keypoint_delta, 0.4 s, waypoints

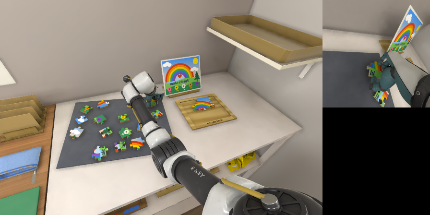R -18 554 629, 0 100 0, 45 0 89, 26, tips 17 19 107, 16 76 108, 6 44 64, -10 41 57, -22 42 52. Base. Head -35 38. Camera 579, 4 68 73, 100 -5 0

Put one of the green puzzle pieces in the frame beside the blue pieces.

R585467503509501512490501488t499512496i502487496m500501499r500503498l500500499 B500500500
